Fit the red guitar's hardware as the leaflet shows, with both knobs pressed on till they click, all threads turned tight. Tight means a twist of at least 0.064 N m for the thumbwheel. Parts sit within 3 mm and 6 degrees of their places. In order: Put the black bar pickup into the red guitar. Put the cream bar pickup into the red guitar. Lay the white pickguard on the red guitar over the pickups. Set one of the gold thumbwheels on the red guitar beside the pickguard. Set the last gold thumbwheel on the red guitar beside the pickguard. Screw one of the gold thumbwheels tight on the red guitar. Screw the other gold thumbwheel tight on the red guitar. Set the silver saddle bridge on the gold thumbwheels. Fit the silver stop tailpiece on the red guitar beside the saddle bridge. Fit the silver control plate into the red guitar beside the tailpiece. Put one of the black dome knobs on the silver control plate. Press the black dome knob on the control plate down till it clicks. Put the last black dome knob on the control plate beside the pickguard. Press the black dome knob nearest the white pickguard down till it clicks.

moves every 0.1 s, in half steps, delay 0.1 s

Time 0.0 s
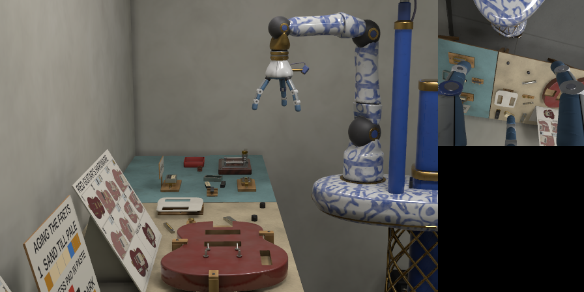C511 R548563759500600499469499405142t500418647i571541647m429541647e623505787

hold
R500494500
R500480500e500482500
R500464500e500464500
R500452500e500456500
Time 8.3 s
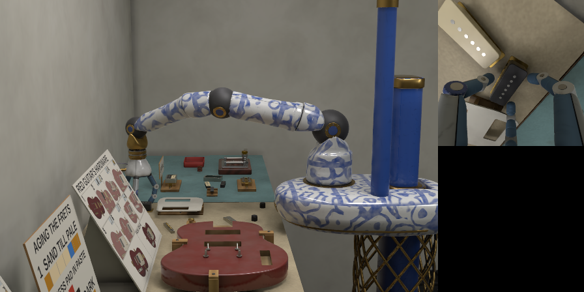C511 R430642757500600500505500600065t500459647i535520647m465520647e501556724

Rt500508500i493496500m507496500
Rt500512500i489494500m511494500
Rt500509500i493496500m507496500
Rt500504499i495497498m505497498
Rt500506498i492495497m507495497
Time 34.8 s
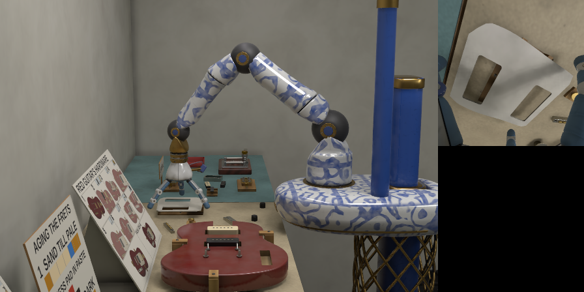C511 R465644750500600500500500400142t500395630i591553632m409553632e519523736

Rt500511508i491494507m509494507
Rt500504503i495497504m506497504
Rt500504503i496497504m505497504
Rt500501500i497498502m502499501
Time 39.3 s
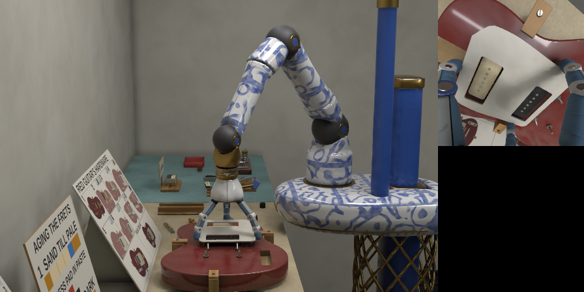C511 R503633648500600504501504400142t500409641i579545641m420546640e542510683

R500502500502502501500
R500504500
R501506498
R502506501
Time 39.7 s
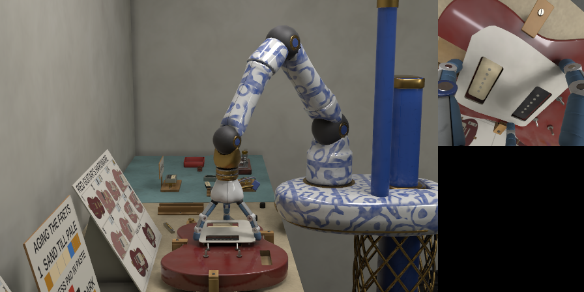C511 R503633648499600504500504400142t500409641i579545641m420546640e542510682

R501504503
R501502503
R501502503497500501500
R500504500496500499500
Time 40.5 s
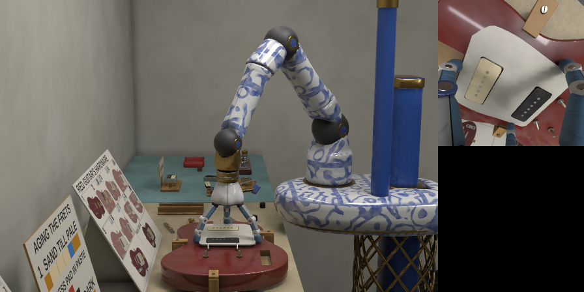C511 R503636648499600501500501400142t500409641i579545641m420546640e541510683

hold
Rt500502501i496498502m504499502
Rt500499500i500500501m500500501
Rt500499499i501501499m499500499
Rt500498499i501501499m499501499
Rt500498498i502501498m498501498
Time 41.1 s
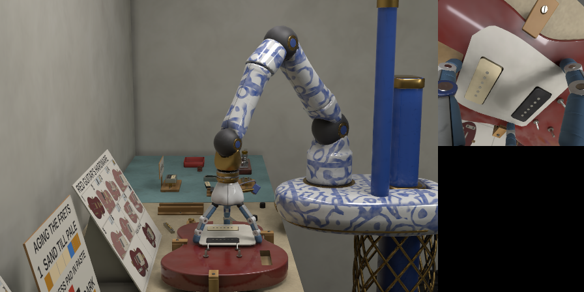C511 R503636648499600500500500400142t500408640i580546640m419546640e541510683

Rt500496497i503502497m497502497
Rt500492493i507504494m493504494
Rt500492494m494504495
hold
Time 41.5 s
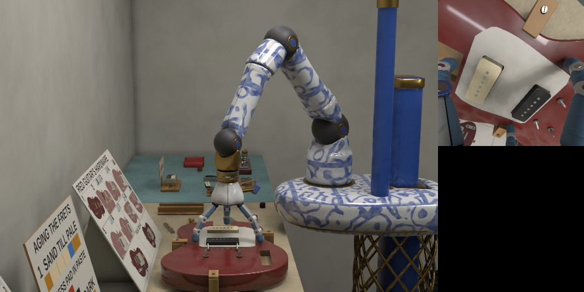C511 R503636648499600500500500400142t500402635i585549636m414549636e541510683

hold
R500496500
R500490500i501501499
R500476500
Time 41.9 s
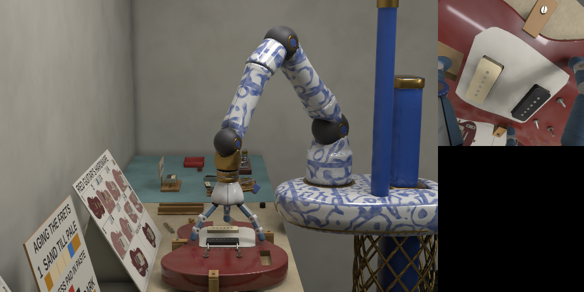C511 R503635648499600500500500400142t500398633i587550634m412551634e541510683

R500462500
R500458500
R500464500
R500476500
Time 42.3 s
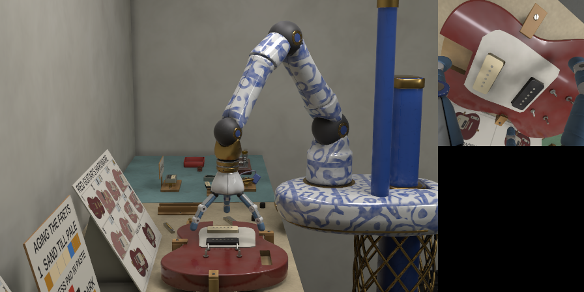C511 R503628648499600500500500400142t500398633i587550634m412551634e544507686

hold
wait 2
Rt500501501i501500500m500500501
Rt500506505i497498504m505497504
Rt500513510i490494509m511494509
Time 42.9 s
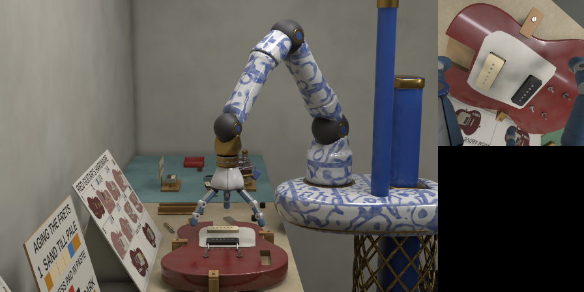C511 R503626648499600500500500400142t500398633i587551634m412551634e546506687

Rt500517511i485491511m515491511
Rt500514509i486492509m513493509
hold
hold
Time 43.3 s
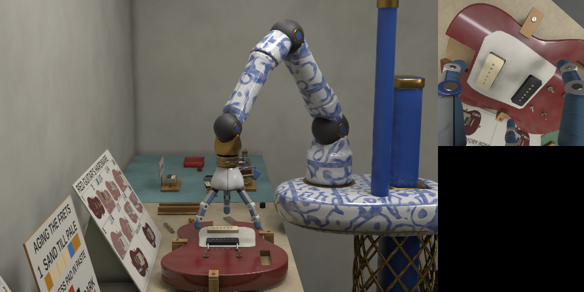C511 R503626648499600500500500400142t500415645i575543644m425543644e546506687

Rm502499501
hold
R496500509t500506500i494497501m506497501
R491500525500502500500t500511499i490494500m510494500
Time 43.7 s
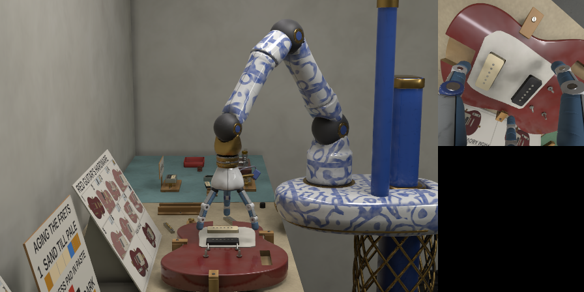C511 R503626648499600500500500400142t500418647i571541646m429541646e546506687

R480502552500508500500t500511500i490494500m510494500
R469506583498512499500t500509499i491495499m509494499
R460506606498512499500t500507500i490495500m510494500
R456506615500514500500t500506500i490494500m510494500
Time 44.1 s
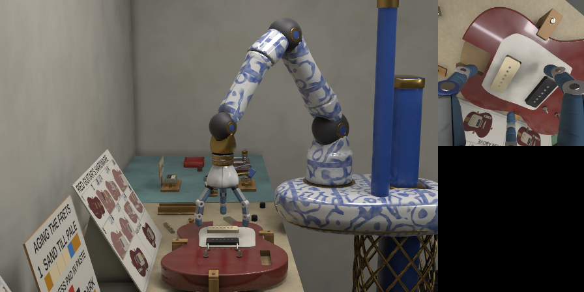C511 R499626659499600500495500400122t500430647i559534647m441534647e544505692

R455508617503514499500t500506500i489494500m511494500e484498538
R455508617501516498500t500506500i490494500m510494500e480502537
R455508617500516500500t500507500i490494500m510494500
R455510617500514500500t500508500i490494498m510494498
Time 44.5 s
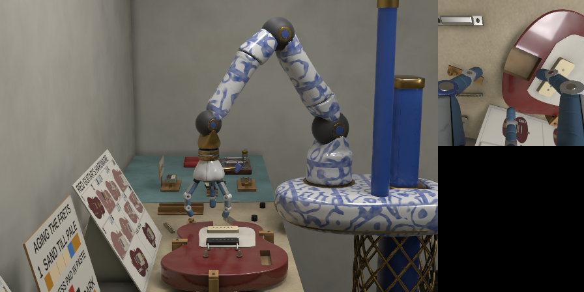C511 R490628684500600499485500401098t500439647i547527647m453527647e540504702

R456516615502514501500t500509500i490494494m510494494
R457524611502514501500t500509500i490494490m510494490
R464532596500512500500t500509500i489493488m511494488
R473542573501510498500t500511496i490494492m510494492
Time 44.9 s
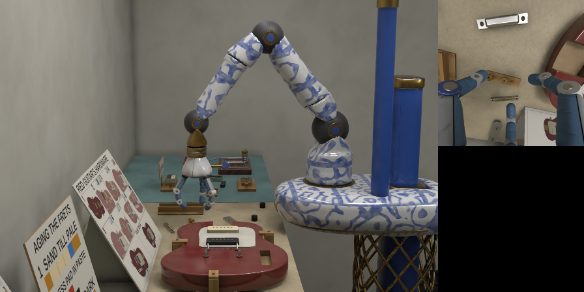C511 R480631709500600499474499403070t500449647i534520641m466519641e533507712

R483542544502506501500t500512492i490494496m510494496
R492534519t500512488m508496498
R499520504t500511490i495497499m505497499
Rt500510494
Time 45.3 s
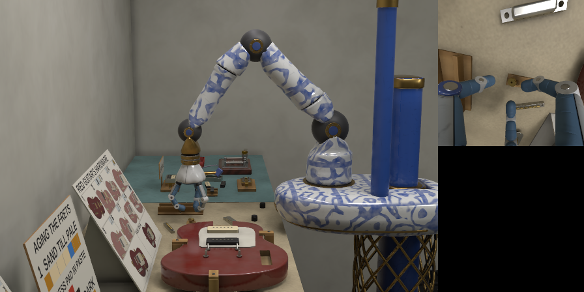C511 R476640719500600499470499405042t500464639i522513633m478513633e526513717

Rt500507498
Rt500506499
Rt500497502i499500500m501500500
R500500500t500502498i491495495m509495495
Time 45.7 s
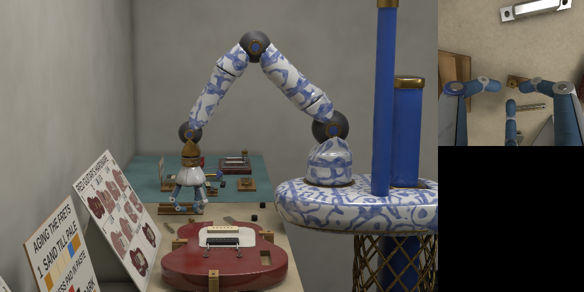C511 R476641719500600500470500405032t500474633i520511633m480511632e525513717

R500504500t500503499i500501500m500500501
R500508500i502501501m498501501
R500516500501500498500
R500526500
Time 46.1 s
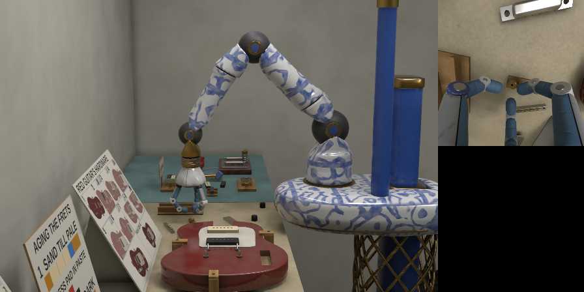C511 R476642719500600500470500405027t500477632i518510632m482510632e525514717

R500528500
R500524500
R502518501
R502512501
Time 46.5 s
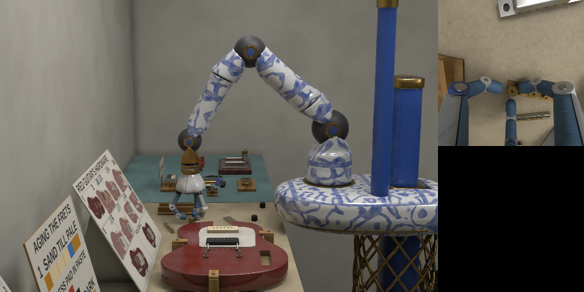C511 R476647720501600500470500405030t500477632i520511633m480511633e521517717

R500506500
hold
hold
Rt500502500i498499500m502499500
Rt500505500i496498500m504498500
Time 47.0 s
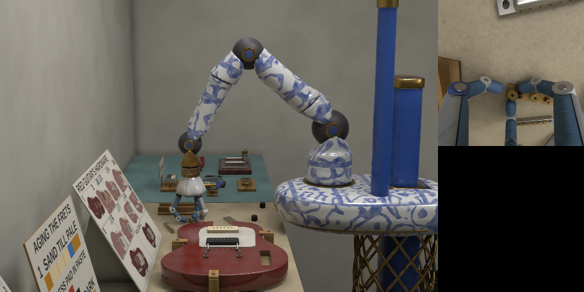C511 R476649720500600500470500405030t500477632i520511632m480511633e520518717

Ri496498500
Rt500504500i496498500m500500499
Rt500503500i496498500m499500499
Rt500503500i496498500
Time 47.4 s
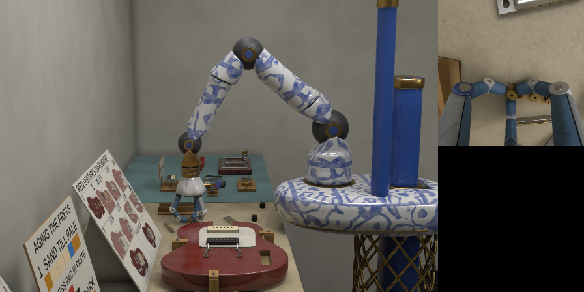C511 R476649720500600500470500405022t500482632i515509632m481511633e520518717

Rt500503500i496498500
Rt500504500i496498500
Rt500504500i496498500
Rt500504500i496498500
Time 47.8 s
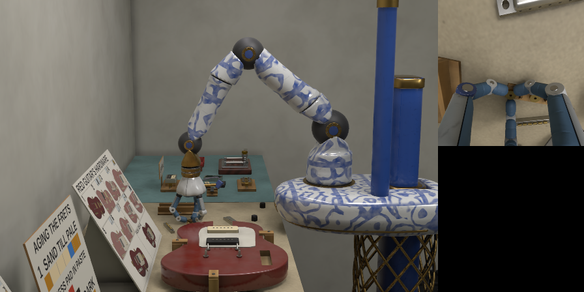C511 R476649720500600500470500405017t500487632i511506632m480511633e520518717

Rt500504500i496498500
Rt500500499i499500499m502500499
Rt500501498i497498497m505498498
Ri496498496m506497497
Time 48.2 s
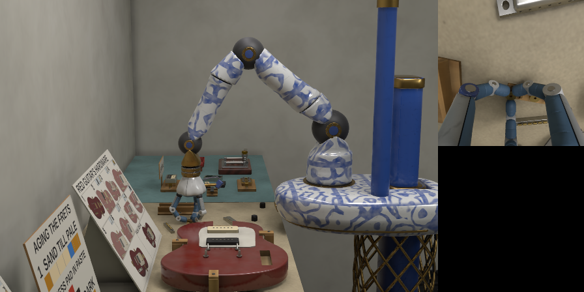C511 R476649720500600500470500405014t500489632i509505633m480511632e520518717

Rt500502498
Rt500502499i496499498m503498499
Ri497499498m502498499
hold
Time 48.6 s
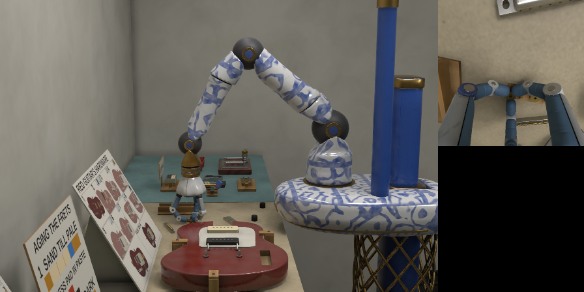C511 R476649720500600500470500405013t500488632i509505632m481511632e520518717

hold
R500496500
R500492500
R500486500
R500480500
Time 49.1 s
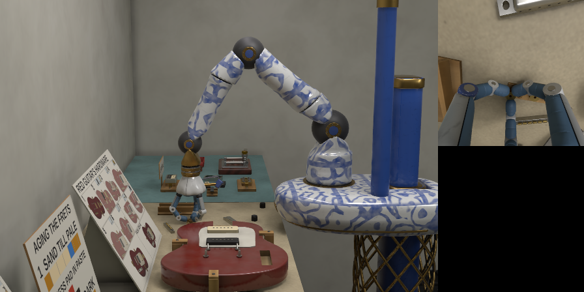C511 R476648720500600500470500405013t500488632i509505632m481510632e521518717

R502466497500502500500
R505454489
R511444469500506500500
R520442446500510500500
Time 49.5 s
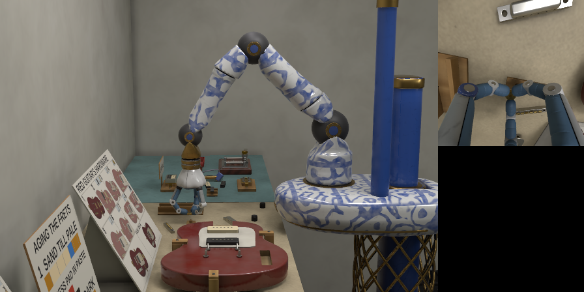C511 R477641718500600500469500405013t500488632i509505632m481510632e525514716

R526454421500514500500
R533470404500516500500i496499498m503498499
R537484395499518497500
R536494392498518499500t500503498i495499497m504497498
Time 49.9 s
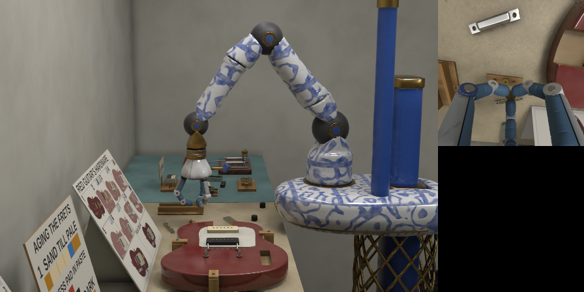C511 R482631703500600500460500408013t500488632i509505632m481510632e534507708

R532500394500518500500e523500441
R529500392500518500500e521504440
R524498389498518499500e516508443
R520500388498520499500
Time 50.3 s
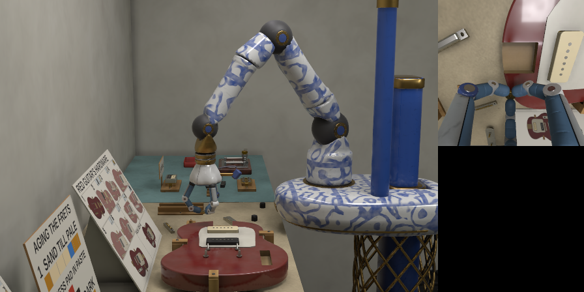C511 R489631679500600501447500415013t500489632i509505632m481510632e539506695

R514500389500520500500
R509500390500518500500
R505500388497518501500
R503500389497518501500
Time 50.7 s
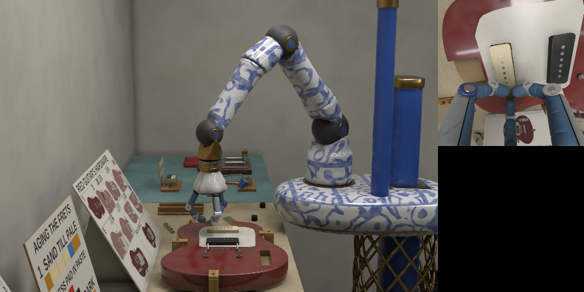C511 R492631658500600501437501422013t500489632i509505632m481510632e542510683

R500500396499518502500
R499500408499516502500
R500500425497512501500
R500500442498508499500t500502499i497498498m504499498
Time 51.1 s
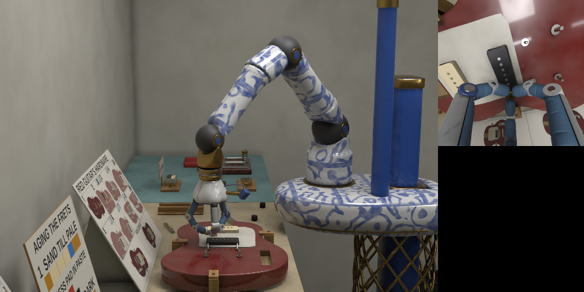C511 R492631633500600501426500433013t500489632i509505632m481510632e543517671

R499502466500506500500t500501499i498498498
R499504483
R499504494
Rm503499499
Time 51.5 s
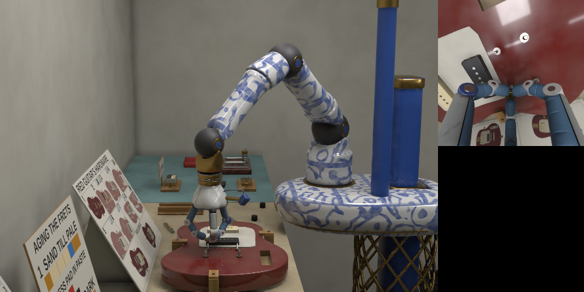C511 R492631624500600501423501436013t500488632i509505632m481510632e542522667

hold
hold
hold
R500500500501500503500
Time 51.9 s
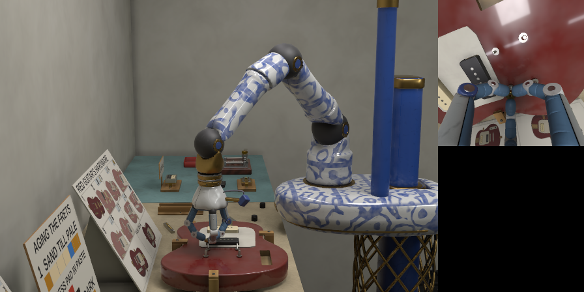C511 R492631624500600500423500436013t500488632i509505632m481510632e542522666

R500500500501500506500
R502502501505500511500
R503504499507500514500
R501502498507500514500
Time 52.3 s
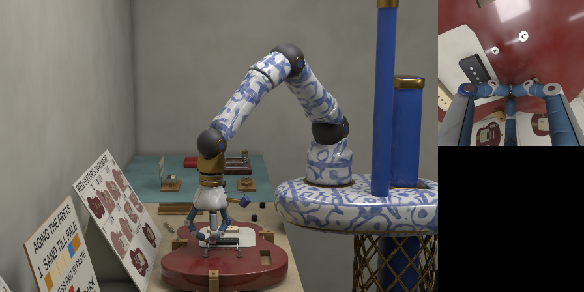C511 R492632624496600502423498436013t500488632i509505632m481510632e544521665

R499500497504500512500
R500502500504500508500
R502502501504500505500
hold
